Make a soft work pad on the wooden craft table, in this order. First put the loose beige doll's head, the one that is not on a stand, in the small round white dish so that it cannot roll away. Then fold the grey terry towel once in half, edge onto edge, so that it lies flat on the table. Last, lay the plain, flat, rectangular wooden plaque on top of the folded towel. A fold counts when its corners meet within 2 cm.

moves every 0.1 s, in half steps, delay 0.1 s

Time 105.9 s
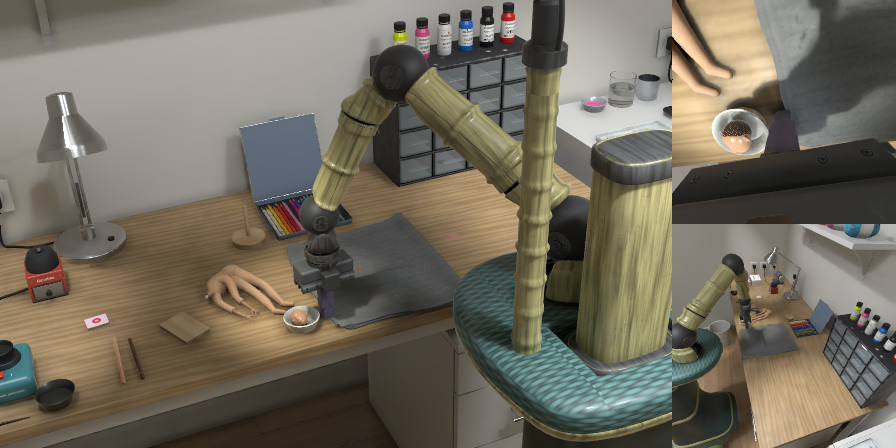C530 R483763609500600500591500541000e522637608

R504500491
hold
R501500497
hold
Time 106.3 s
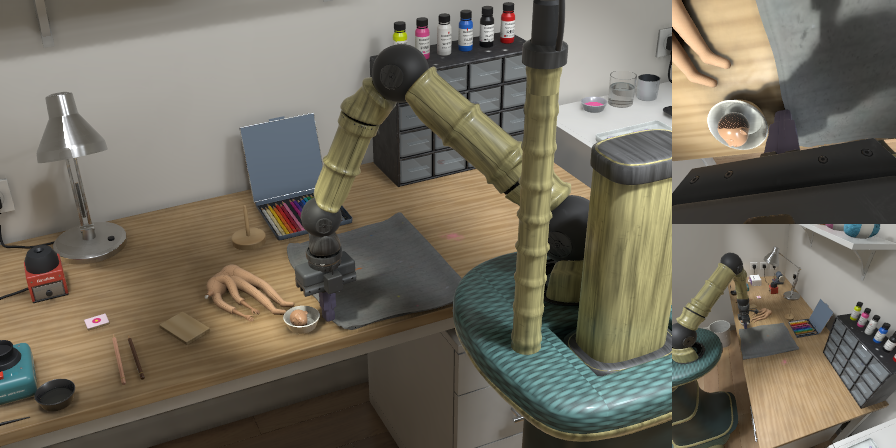C530 R484763607500600500590500543000e522636607

hold
R503486501
R507472503
R515460505
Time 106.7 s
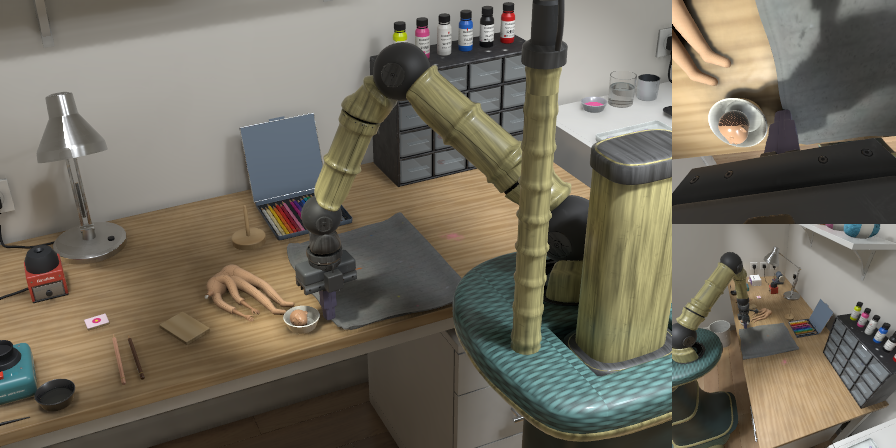C530 R484762607500600500590500543000e522635607

R521456508
R521462508
R517474506
R509488504
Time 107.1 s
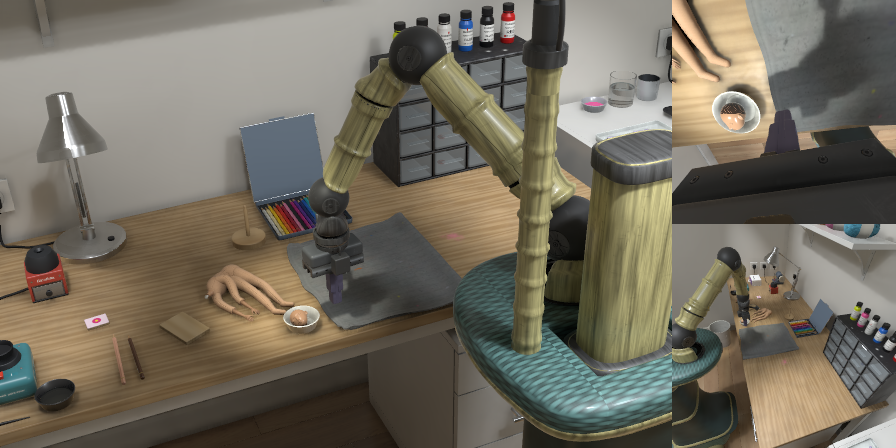C530 R488753609500600500590500543000e529629607

hold
R500498500
hold
R504500502500500500510
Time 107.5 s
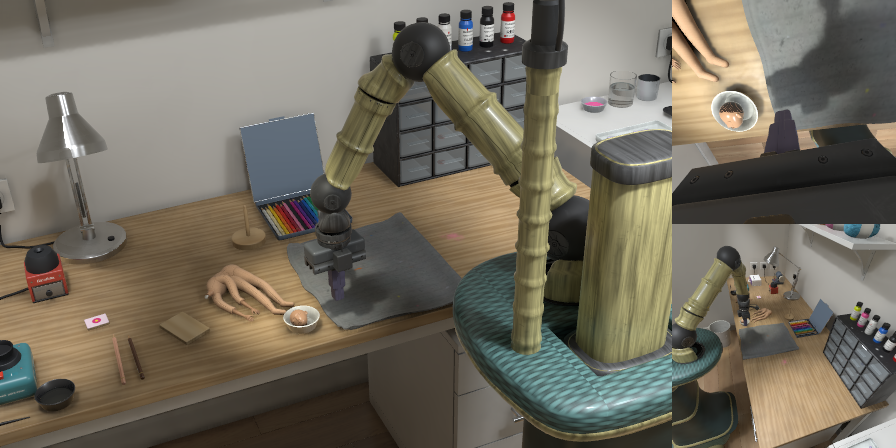C530 R489752609500600500590500543000e531627607

R509500515500500500507
R519498533500500500508
R533498552500502500500
R544498567500504500508
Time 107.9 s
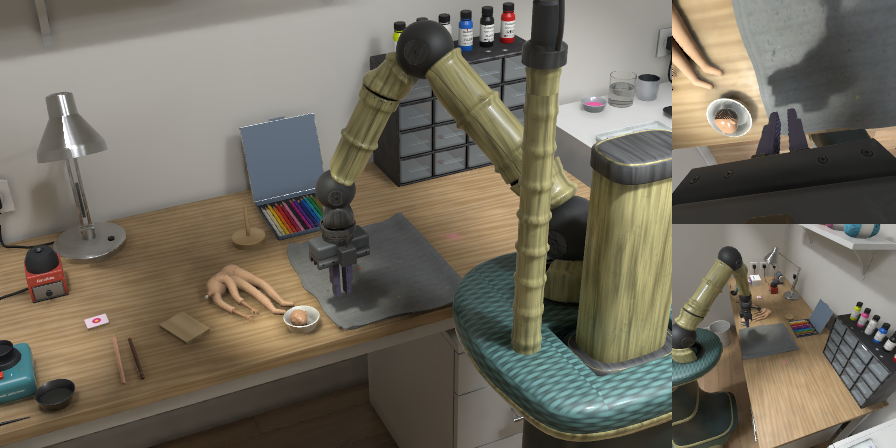C530 R492752614500600500590500543012e532627609

R550498577
R552496583500504500509
R552496583
R553498582500504500509e556506548
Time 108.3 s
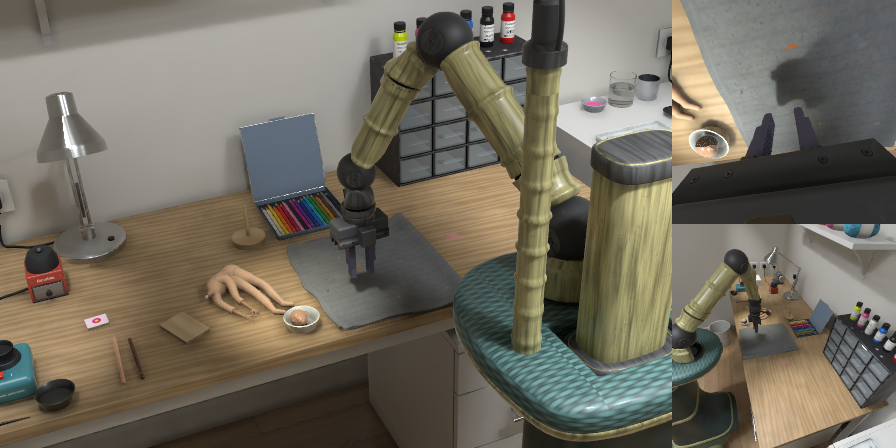C530 R503752631500600500592500540029e542627618

R553498582
R552496583501504502509
R553496585
R552498583502504499509
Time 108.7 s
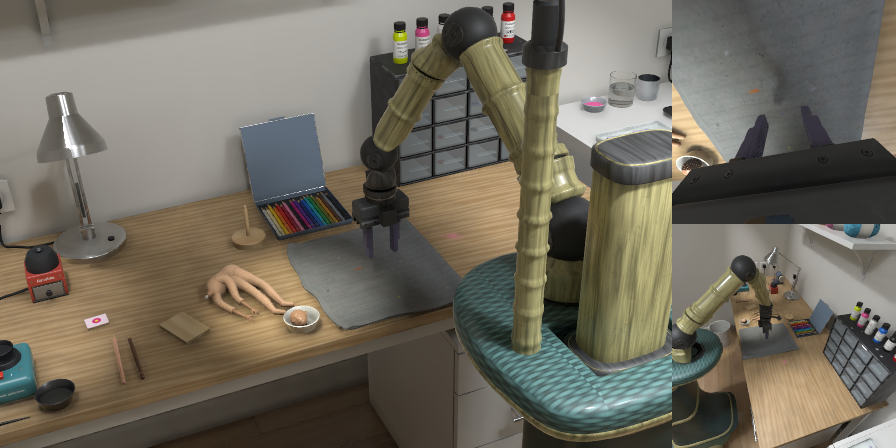C530 R515751649500600500593501538047e554628628

R553502582500504500500
R551506579500504500500
R548512574
R542520566
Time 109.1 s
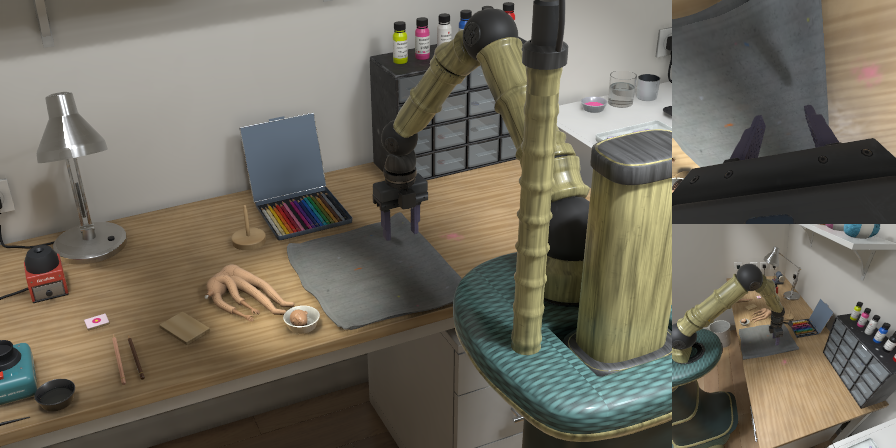C530 R526752666500600500594500535056e565632636

R531522549
R522518533
R509508515
R502502503
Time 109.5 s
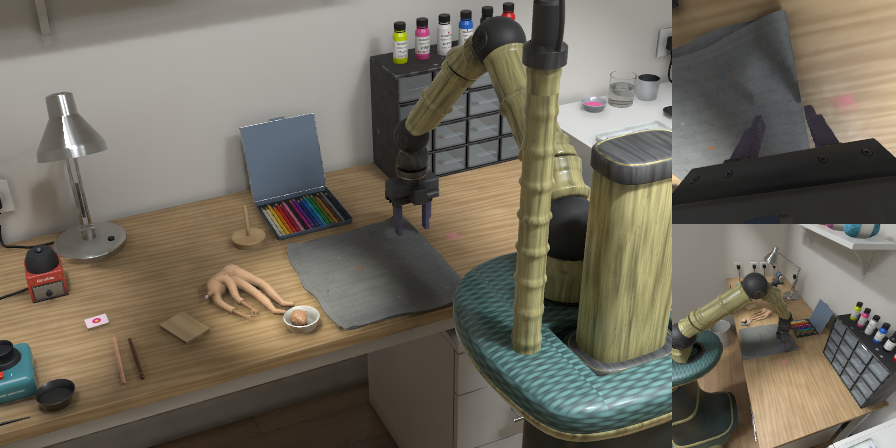C530 R532756676500600500594500535056e570637642

R500498500
hold
R500502500
R501512502499500503500
R501524502499500505500e513520518
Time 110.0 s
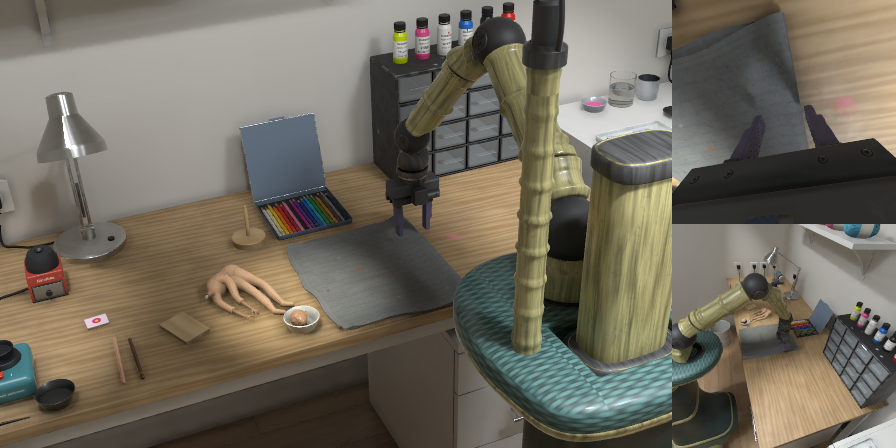C530 R532757676500600500594500535056e570638642

R501530502497502507500
R501528502497500507490
R505516504
R509504504500500500490
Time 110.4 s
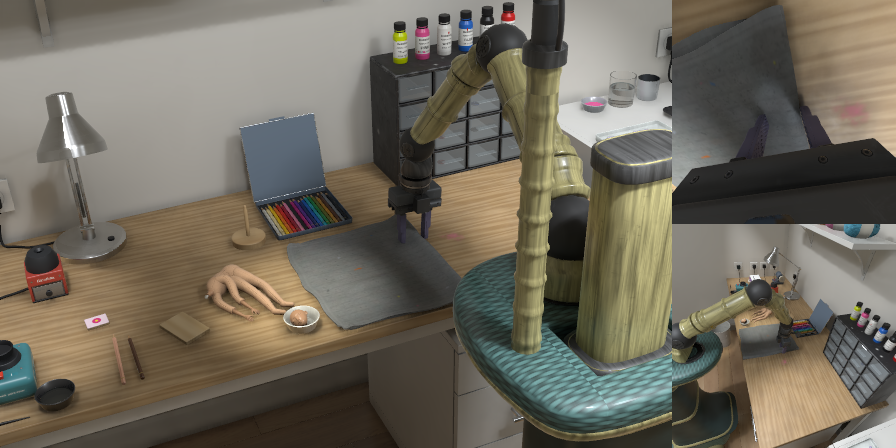C530 R533763677495600498593505535046e572642646

R511498503
R511498503500500500490
R512498505
R510498506
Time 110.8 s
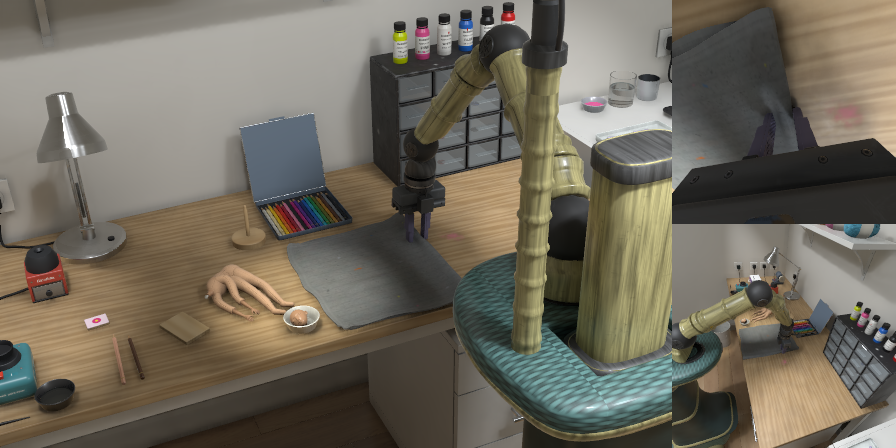C530 R535763677495600498593505535026e574643646

R507498503
hold
hold
R502500499500500500495
R503500501500500500489
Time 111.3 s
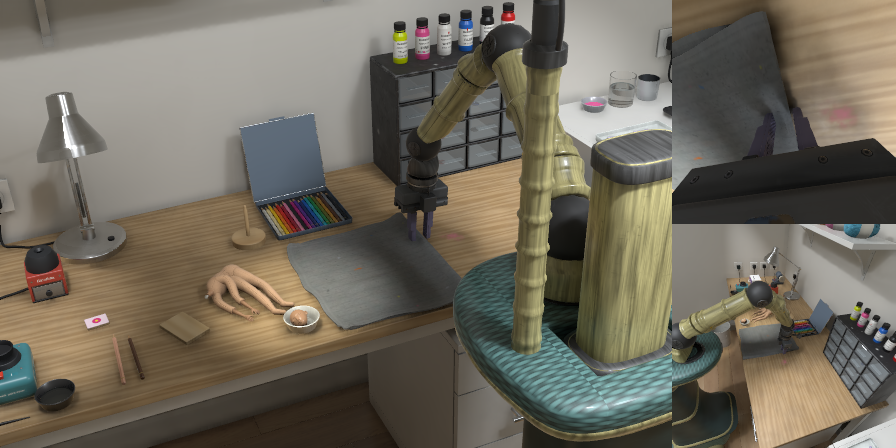C530 R536762678495600498593505535026e575643646

R505500501
R505498501500500500495
R505498501
R505498501
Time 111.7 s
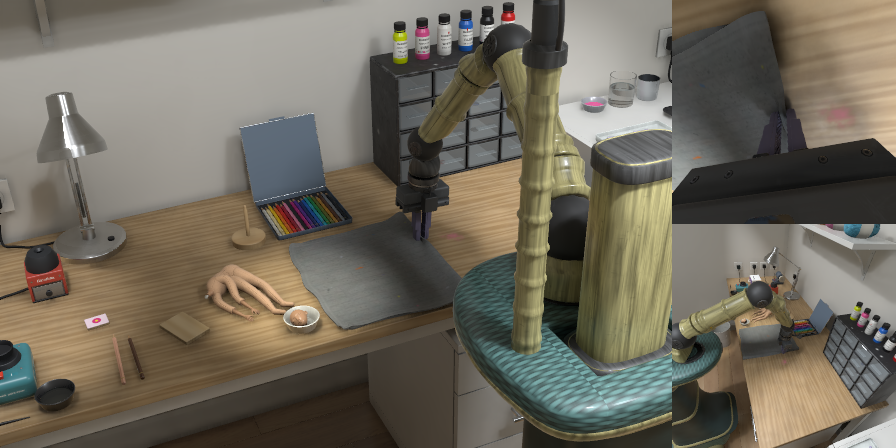C530 R537762678495600498593505535010e576643646

R504500502
hold
hold
hold
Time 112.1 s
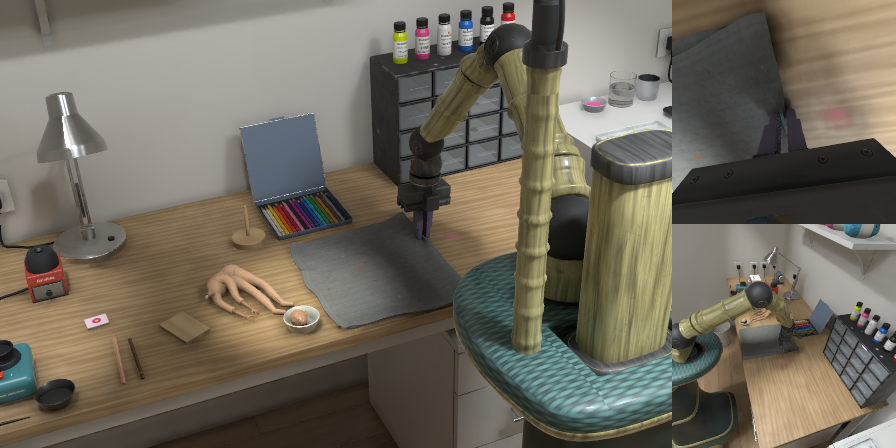C530 R538762679495600498593505535010e576643647

R503500501500500500497
R505500501
hold
R503498501500500500511
R507498503
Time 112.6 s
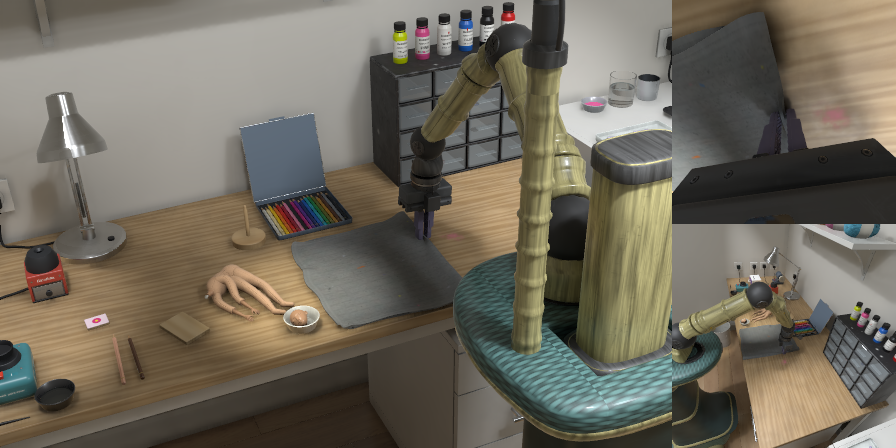C530 R538763679495600498593505535010e577643647

R512498505500500500520
R514496503
R511492503
R504478502
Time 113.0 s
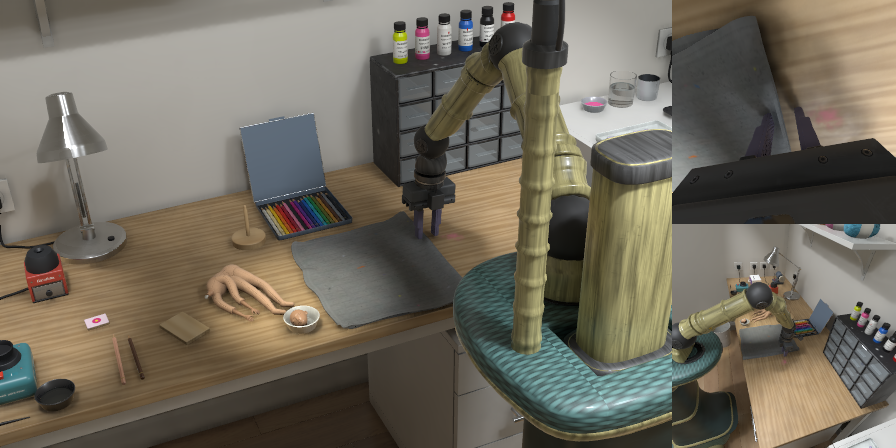C530 R541762680495600498593505535030e578642647

R497462499500500500503
R482448492502500499500
R467442487502498496505
R450454483501496495500
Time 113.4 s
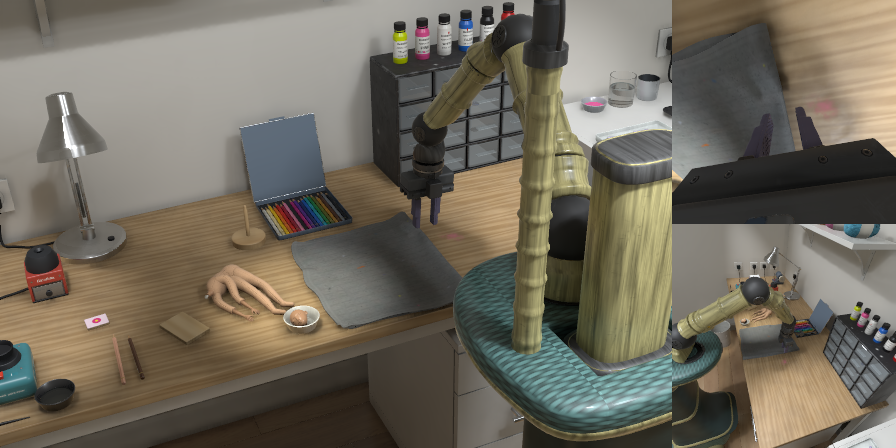C530 R538753679496600498593505535038e579638644

R444468480501496495500
R453480484501496495500
R468486489e480498493
R485494495e495500499
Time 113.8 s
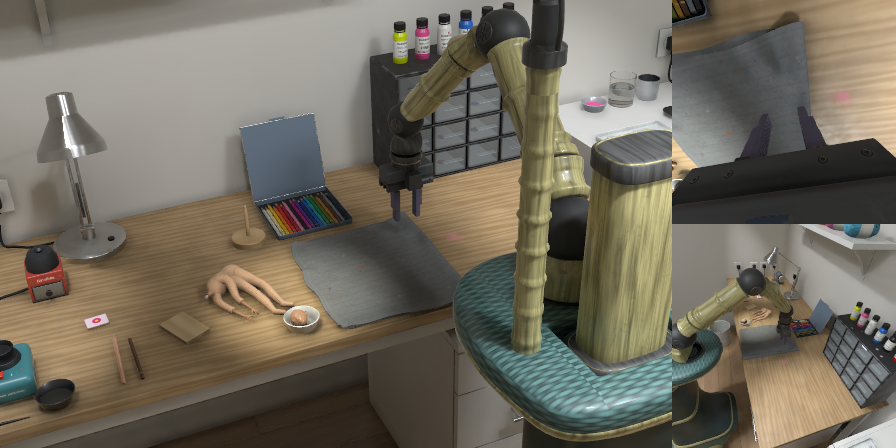C530 R528747675500600500592500538038e571633639

R497498499500500500503
hold
hold
R500500500
hold
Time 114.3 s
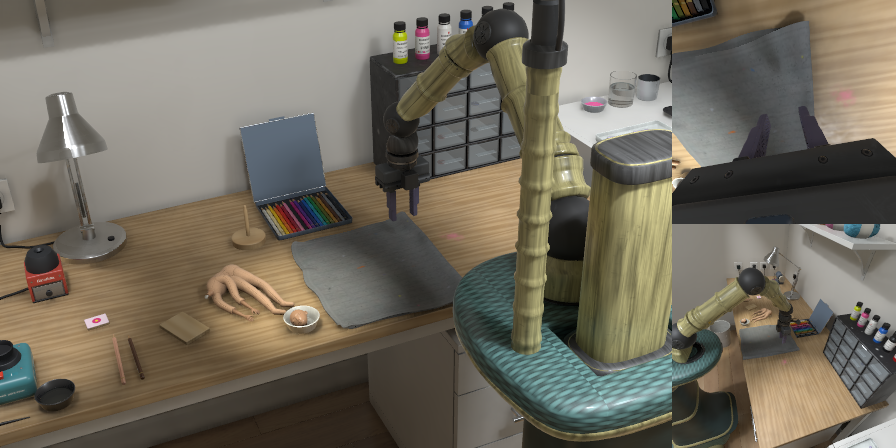C530 R527746675500600500592500538041e570633639

hold
R484498489503498501500
R463498478503496501504
R442496465503494501500
R429496454502494503504
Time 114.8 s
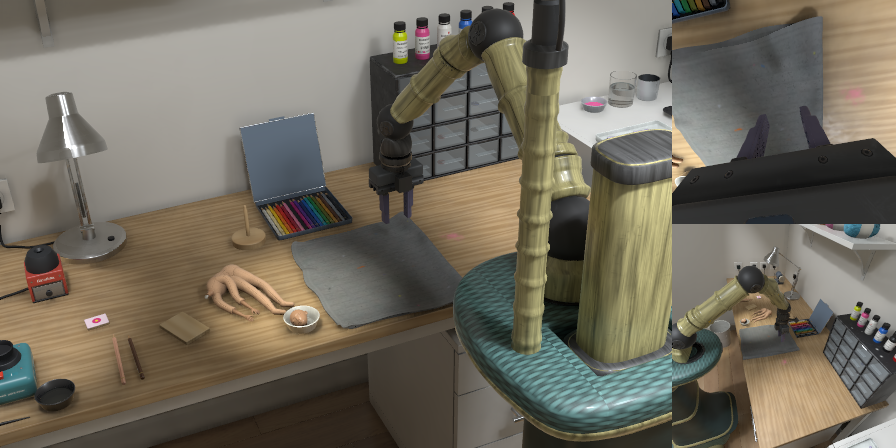C530 R522746672500600501592500540045e567633637

R420496447504492502500
R413494444504490502503e447500478
R412494445504490502500
R413496447504492502504
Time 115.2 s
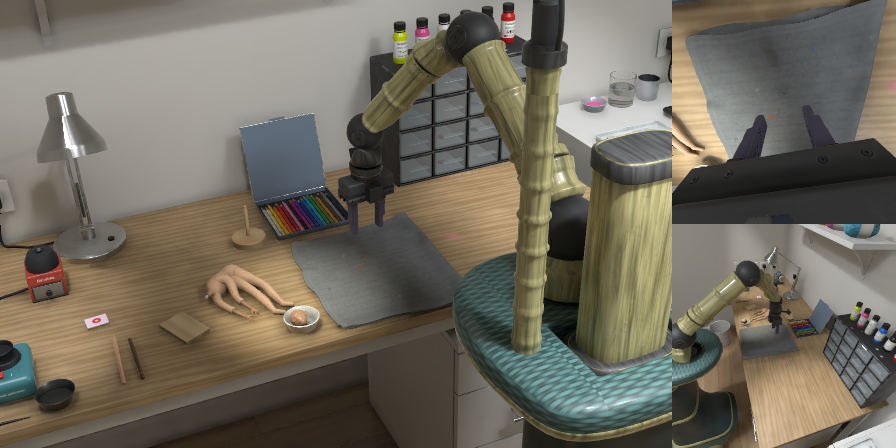C530 R504745661498600503589500546051e556632633

R412496445504492502500
R411496444502490503503
R413496444503490505500
R415494446505492504503
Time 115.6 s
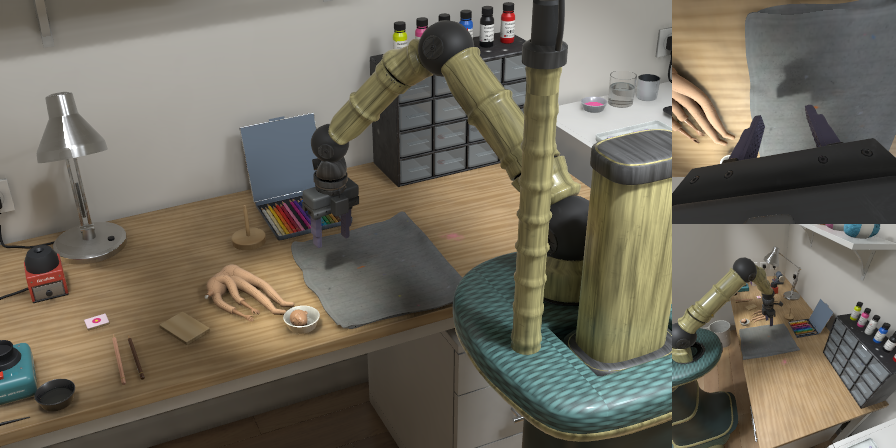C530 R484744649495600506585501552058e543633627

R415494446504492502500e449518472
R413496447504490502504e450522474
R413496447504490502500e448524471
R411496444505490504503
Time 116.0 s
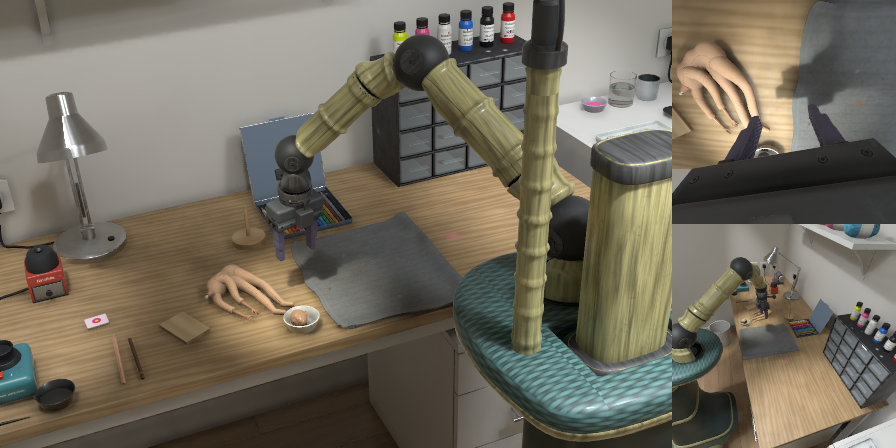C530 R465743638493599508582501558065e532637620

R412496445505492504500
R415496446504492502503
R415494446504492502500
R413494444503490505504
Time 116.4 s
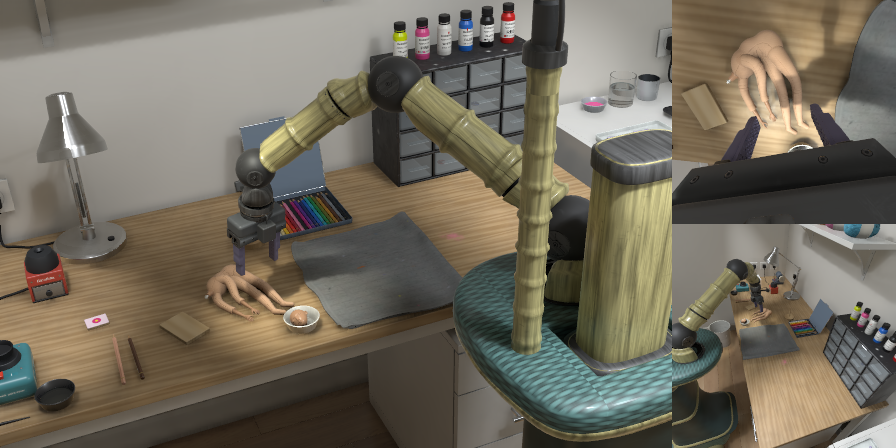C530 R446743626491599511578500563071e520643612

R415496446503490505500
R413496447504490502504
R412496445504490502500
R416500448505490504500
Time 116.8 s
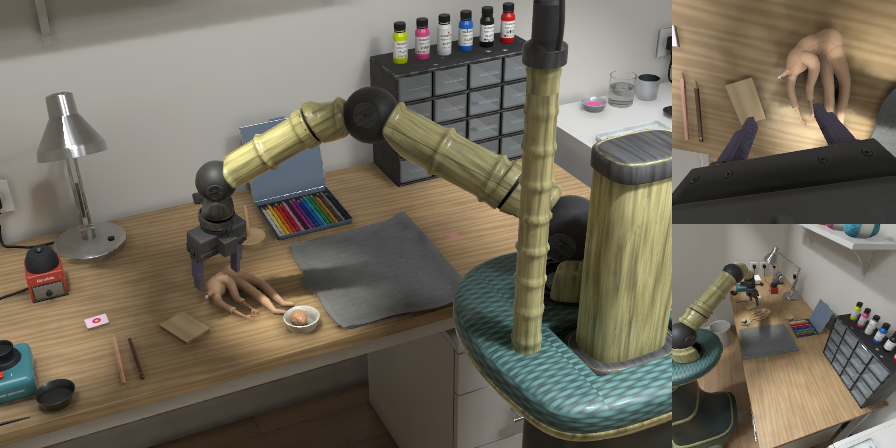C530 R427742614488598512573500568079e508653603

R430518456505492504500
R446538467
R469544483
R490538494
